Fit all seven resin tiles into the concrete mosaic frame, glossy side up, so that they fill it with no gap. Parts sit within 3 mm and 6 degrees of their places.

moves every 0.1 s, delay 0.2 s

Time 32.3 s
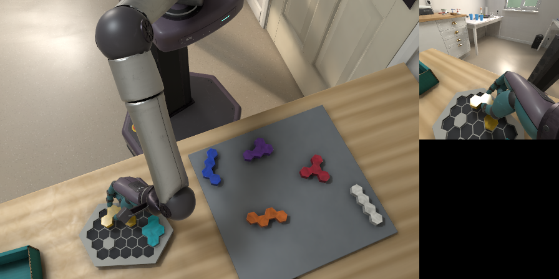C565 R442749313453583470446499584012t515527625i515564625m506545562r490542556l478542551e463647365

R500505501
R500505501
R500505501
R500505501
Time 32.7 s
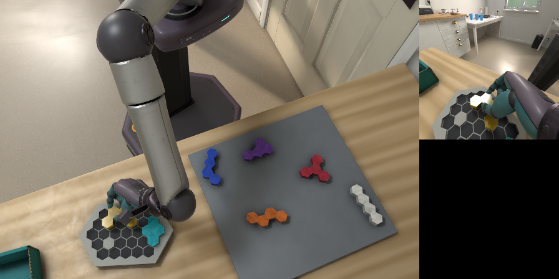C565 R442751313453583470446499584012t515528624i515564625m506545562r490543556l478542551e463648365

R500505501
R500505502
R500505502
hold
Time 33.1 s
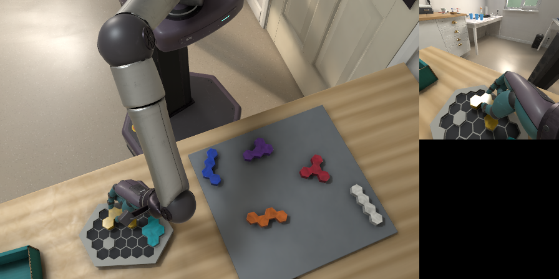C565 R442753312453583470446499584012t515528624i515564625m506545562r490543556l478542551e463650364

R500502502
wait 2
Rt501509498i501491498
Rt500501500i500501500
Rt500498500i500503500
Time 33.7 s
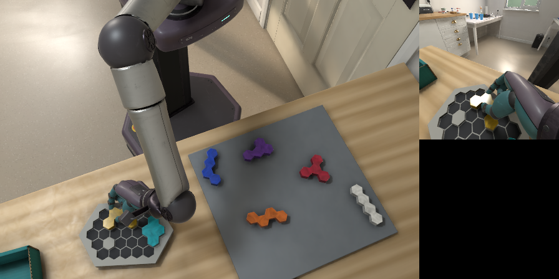C565 R441754313453583470446499584012t515527624i515564625m506545562r490543556l478542551e463650364

Rt500497500i500505500
Rt500495500i500507500m500499503r500499502l500499501
Ri499508500m500499506r500498504l501497503
Rt500498500i499508500r500499503l501498505
